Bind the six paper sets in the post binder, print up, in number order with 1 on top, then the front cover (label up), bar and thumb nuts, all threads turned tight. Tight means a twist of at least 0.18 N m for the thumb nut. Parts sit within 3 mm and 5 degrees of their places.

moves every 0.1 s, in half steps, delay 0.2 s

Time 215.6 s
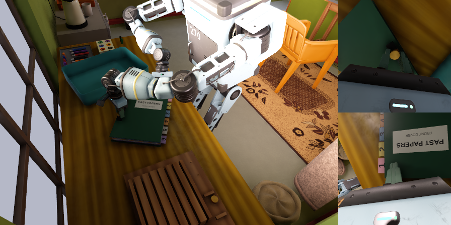C547 R495694457503582443400500494000e450627549 L444692417501600499447501585025e517626396

L498502501502608504500
L496502502502608504500
L497502504502608504500e500490496
L497502504502608504500
L497502504502608504500
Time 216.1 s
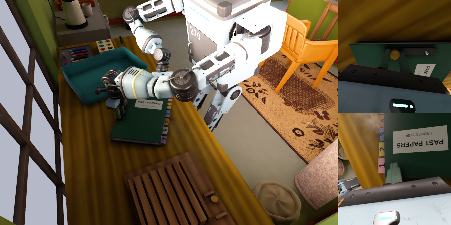C547 R495694457503582443400500495000e450627549 L444692417501600499543501590025e516624395

L497502504501608502500
L498502505501608502500
L500502504502608504500e500492496
L500502504502610504500
L500502504500610504500
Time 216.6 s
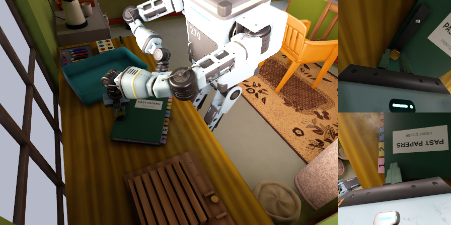C547 R495694457503582443400500495000e450627549 L444692416501600500599499512025e516622395

L500502504500608504500
L500502504500608504500
L500502504502608504500e501492493
L502502504502608504500
L502502504502608504500
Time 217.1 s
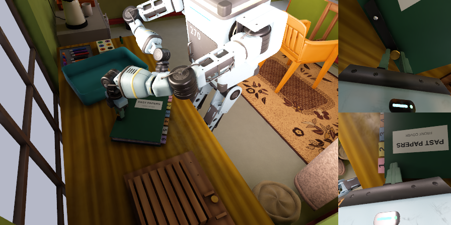C547 R495694457504582443400501494000e450626549 L444692416501600499563499422025e515620395

L502502504502600504500
L502502504501564502500
L502502504503524501500
hold
hold
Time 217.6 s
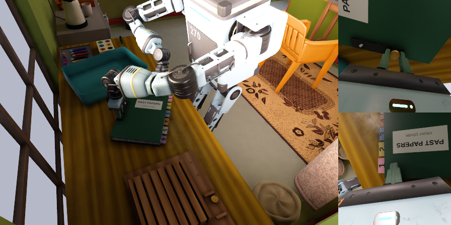C547 R495694457504582443400500494000e450627549 L443692417500600499490499401025e515619394

L502502504502498499510
hold
hold
hold
L499500498501492502500
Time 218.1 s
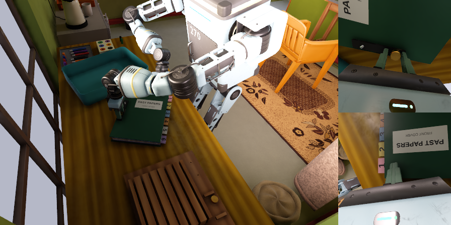C547 R495694457504582443400500494000e450627549 L444692417500600500490500401035e515620395

L499502498500456500500e501496497
L502502499501416497500
L500500500501396497500
L499500498502392499500
L500500500502392499500
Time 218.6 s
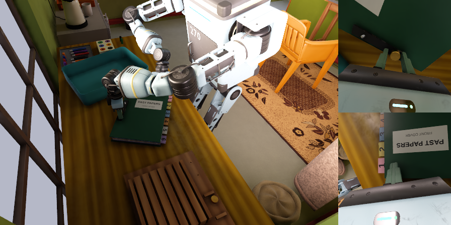C547 R495694457504582443400500494000e450627549 L444692417500600500531500405035e515619394

L500500500501392497500e500502500
L500500500501392497500
L498500501499392498500
L500502500501392497500
L500500500502392499500e501502502
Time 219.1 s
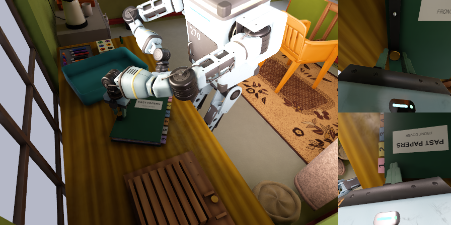C547 R495694457504582443400500494000e450627549 L444692417500600500597500476035e515621394

L502502499501392497500
L500500500501392497500
L501504502501392497500
L499500498500392500500e502504499
L499500498502392499500
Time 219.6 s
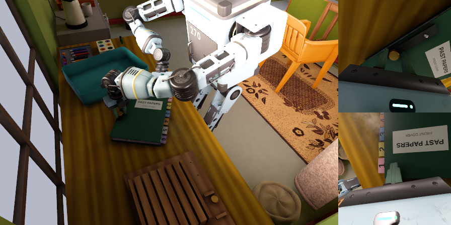C547 R495694457504582443400500494000e450626549 L444692417500600500572500569035e516623395

L499500498501392497500
L501502502501392497500
L498500501502392499500e502506499
L499500498502392499500
L499500498501392497500
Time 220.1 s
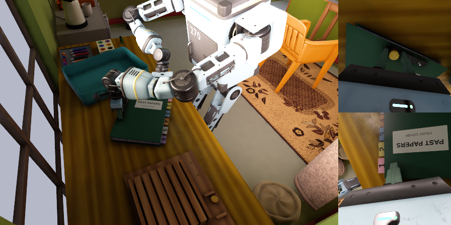C547 R495694457504582443400500494000e450626549 L444692417500600500480500598035e517625396

L500500500501392497500
L500500500501392497500e503508501
L500500500501392497500
L500500500500392500500
L500500500500392500500
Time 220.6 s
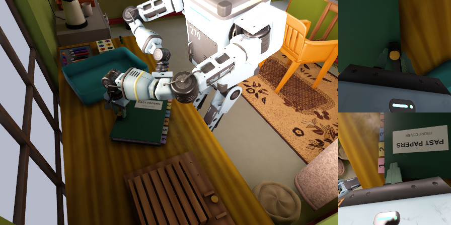C547 R495694457504582443400500494000e450627549 L444692417500600500406500535035e517627396

L500502500502400499500e502506504
L498502501502438499500
L500500500500478500500
hold
L500500500500500500465
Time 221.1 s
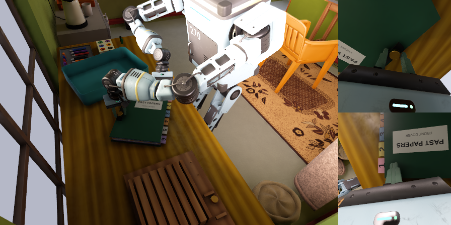C547 R495694457503582443400500494000e450626549 L444692417499600500409500459035e518629397

hold
hold
hold
L500500500500508500500
L500500500500546500500
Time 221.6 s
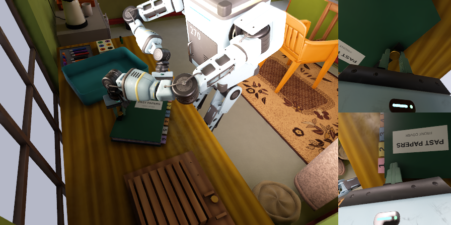C547 R495694457504582443400500494000e450627549 L444692417499600500409499458025e518630397

L500500500500584500500
L500500500498604501500
L500500500499608503500
L498500501499608503500e496486493
L498500501497608504500
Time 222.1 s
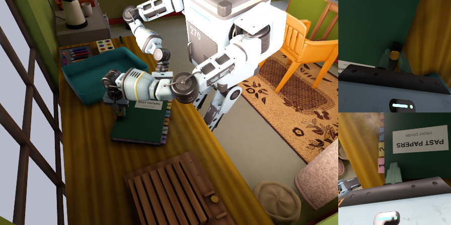C547 R495694457504582443400500494000e450627549 L444692417500600501402500520025e517629397

L498500501498608505500
L498500501500608504500
L498502501502608504500e499490494
L498502501502608504500
L499502503502608504500
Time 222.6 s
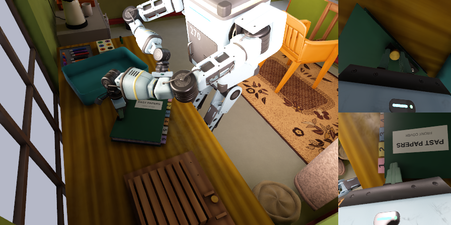C547 R495694457504582443400500494000e450627549 L444692417501600499464501593025e516626396

L499502503502608504500
L499502503502608504500
L499502503502608504500e499490494
L499502503501608502500
L499502503501608502500
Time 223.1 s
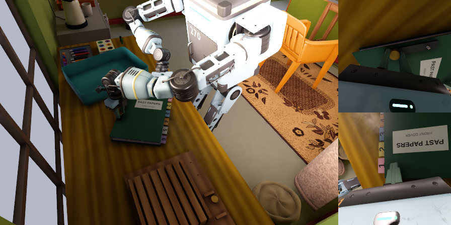C547 R495694457503582443400500494000e450627549 L444692417500600500560500580025e516624395

L499502503499608503500
L499502503500608504500
L499502503500608504500e500490496
L499502503500608504500
L500502504500608504500
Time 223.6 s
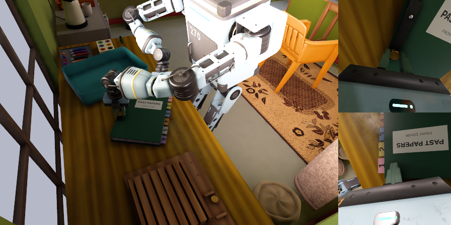C547 R495694457504582443400501494000e450627549 L444692417501600500600499493025e515622395

L500502504500608504500
L500502504502608504500
L500502504502608504500e501494493
L500502504502608504500
L502502504502602504500
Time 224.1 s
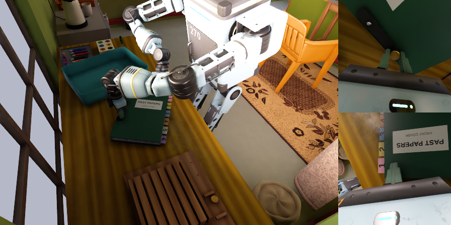C547 R495694457504582443400501494000e450627549 L444692417501600499556499417025e515620395

L501502502504564503500
L501502502503524501500
hold
hold
L501502502503498501510
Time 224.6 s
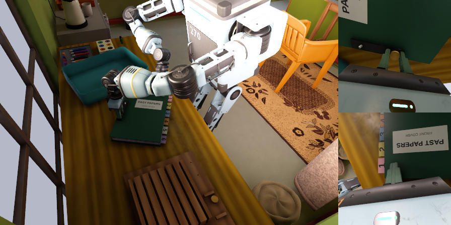C547 R495694457504582443400500494000e450627549 L444692417500600499490499401025e515619394

hold
hold
hold
L500500500500492500500
L500500500502456499500
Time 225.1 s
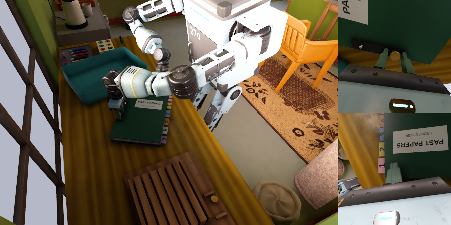C547 R495694457504582443400500494000e450627549 L444692417500600500490500400035e515620394

L500500500502416499500e500500500
L499500498501396497500
L498500501501392497500
L501502502501392497500
L500502500499392498500e502502499
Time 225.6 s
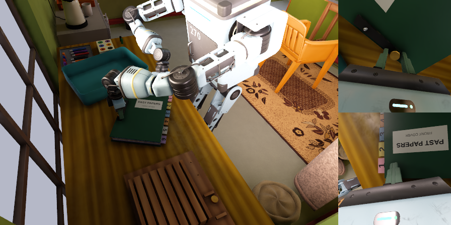C547 R495694457503582443400500494000e450627549 L444692417500600500550500414035e515620394

L499500498499392498500
L500500500502392499500
L500500500502392499500
L499500498501392497500e501502502
L500500500501392497500
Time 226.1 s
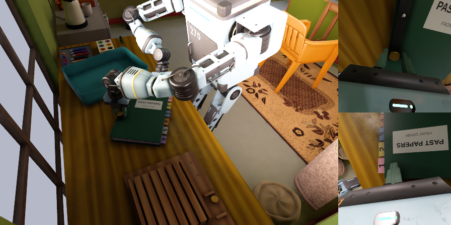C547 R495694457504582443400500494000e450627549 L444692417499600500600501497035e516622394

L500500500501392497500
L500502500502392499500
L500502500502392499500e501504502
L500500500501392497500
L497498499501392497500
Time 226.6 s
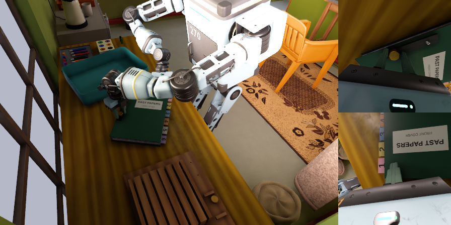C547 R495694457504582443400500494000e450627549 L444692417499600500556500583035e516624395

L500502500501392497500
L500500500501394497500
L500500500500394500500e501506497
L500500500500392500500
L499500498501392497500
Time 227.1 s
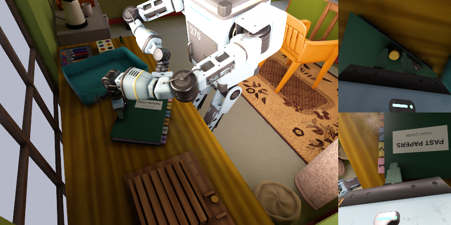C547 R495694457504582443400500494000e450626549 L444692417500600500461500592035e517626396

L499500498502392499500
L500502500502392499500e503508501
L500500500501392497500
L500498500501392497500
L500502500502400499500
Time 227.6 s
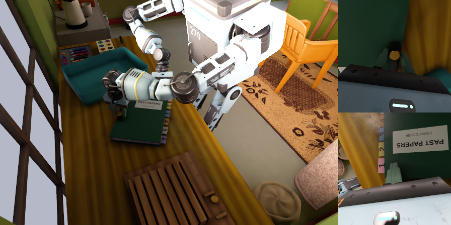C547 R495694457503582443400500494000e450627549 L444692417500600500401500516035e517628396

L500502500500438500500
L500500500500478500500
L498500501500496500500
L500500500500500500465
hold
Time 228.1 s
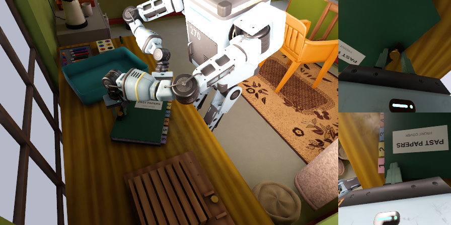C547 R495694457504582443400500494000e450627549 L444692417500600500409500458035e518630397

hold
hold
L500502500500508500500
L500502500500544500500e495490496
L500502500500584500500
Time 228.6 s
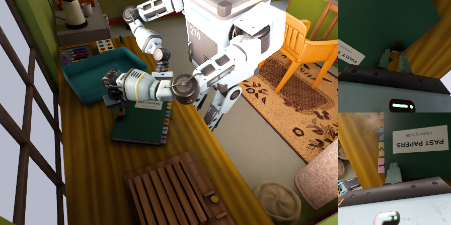C547 R495694457504582443400500494000e450627549 L444692417499600500409500459025e518630397

L500502500498604501500
L500502500499608503500
L500502500499608503500e497488495
L498502501499608503500
L498502501500608504500
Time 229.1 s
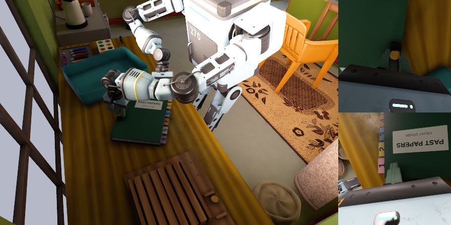C547 R495694457504582443400500494000e450627549 L444692417501600500408501539025e517628396

L498502501500608504500
L498502501500608504500e502490490
L498502501500608504500
L498502501502608504500
L498502501502608504500
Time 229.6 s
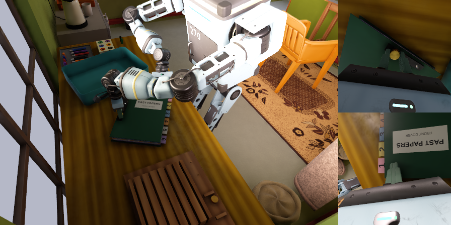C547 R495694457503582443400500494000e450627549 L444692417501600499483501599025e516625396

L499502503502608504500
L499502503502608504500e500490496
L499502503502608504500
L499502503501608502500
L499502503499610503500
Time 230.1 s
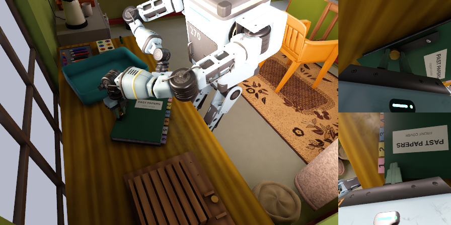C547 R495694457503582443400500495000e450627549 L444692417500600500574500567025e516623395

L499502503499610503500
L500502504500608504500e498492496
L500502504500608504500
L500502504500610504500
L500502504500610504500
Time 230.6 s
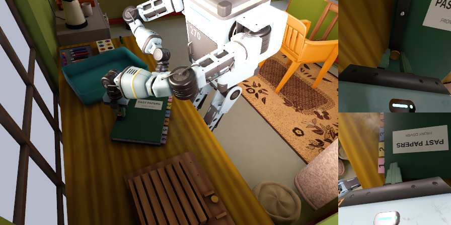C547 R495694457504582443400501494000e450627549 L444692417501600500596499473025e515621395

L500502504502610504500e499494494
L500502504502610504500
L502502504502610504500
L502502504501602502500
L502502504501566502500
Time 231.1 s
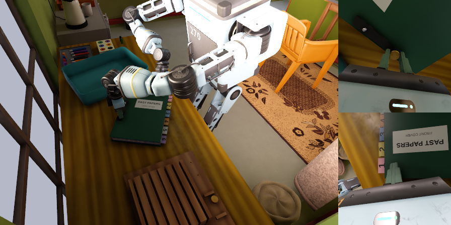C547 R495694457504582443400500494000e450627549 L444692417500600499539499408025e515619395

hold
hold
L501502502502504499500
hold
hold
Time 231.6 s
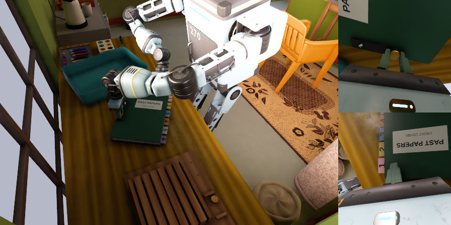C547 R495694457504582443400500494000e450627549 L444692417500600499492499400025e515619394

L501502502502502499510
hold
L501502502
hold
L500500500500492500500
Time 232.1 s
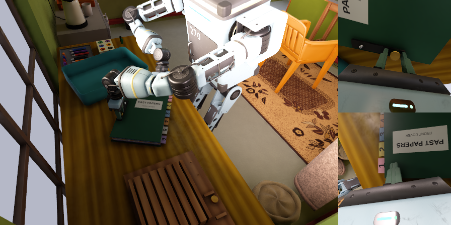C547 R495694457504582443400500494000e450627549 L444692417500600500490500400035e515620394

L500502500500454500500e500498500
L499502498502414499500
L499502498502396499500
L500502500501392497500
L500502500501390497500e499502503
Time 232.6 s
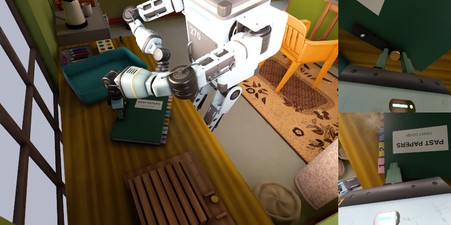C547 R495694457504582443400500494000e450627549 L444692417499600500532501405035e515620394

L500502500501390497500
L499500498501392497500
L500502500501392497500
L500500500499390498500e502502499
L500500500499390498500
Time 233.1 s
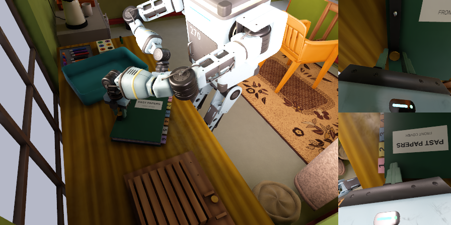C547 R495694457504582443400500494000e450627549 L444693417500600500597500478035e516621395

L499500498502392499500
L500502500502400499500
L500502500502436499500
L498500501500476500500
hold
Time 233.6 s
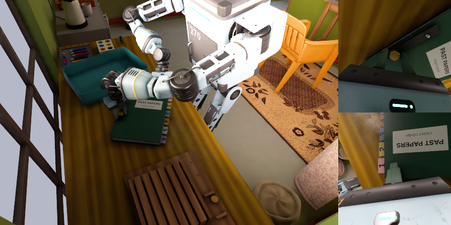C547 R495694457503582443400500494000e450627549 L444693417500600500574500567035e516623395

L500500500500500500465
hold
hold
hold
hold
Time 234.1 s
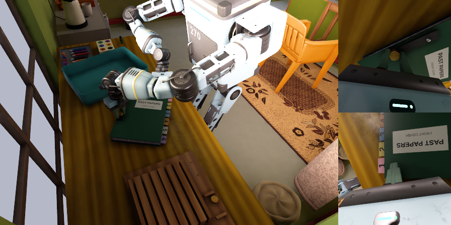C547 R495694457504582443400500494000e450627549 L444693417499600500571500570026e516624395

hold
L500502500500546500500e496490500
L500502500498592501500
L500502500498612501500
L500502500499606503500
L500502500499568503500
hold
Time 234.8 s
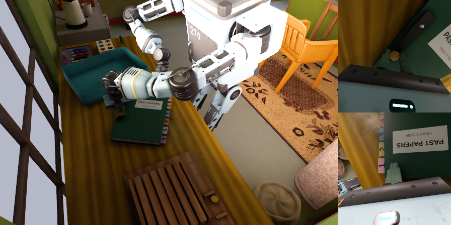C547 R495694457504582443400500494000e450627549 L444693417500600501597500526026e516622395

L500502500499508503500
hold
L500502500499504503511
hold
hold
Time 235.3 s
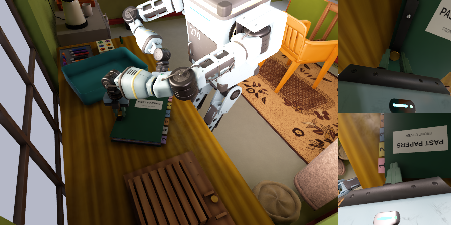C547 R495694457504582443400500494000e450627549 L444693417500600500600500497026e515622395

hold
hold
hold
L498492501
L499484498
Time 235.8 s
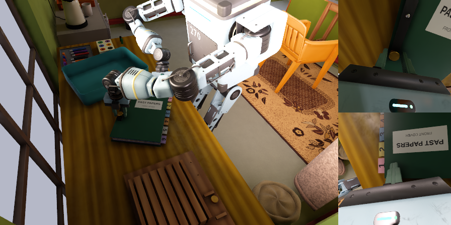C547 R495694457504582443400500494000e450627549 L444693417499600500600501496037e516622394

L503476496
L509472491502498499500
L522470477502494499500e518480461
L539476462500492500500
L554486447500490500500
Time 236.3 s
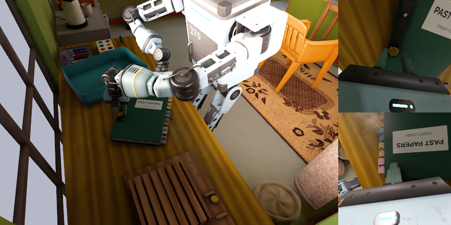C547 R495694457504582443400500494000e450627549 L445687416499600501600501497037e517620392

L566494436502488499500
L572500431502486499500
L574502430502484499500
L573502428502484499500e579492439
L575500427502484499500e581488444
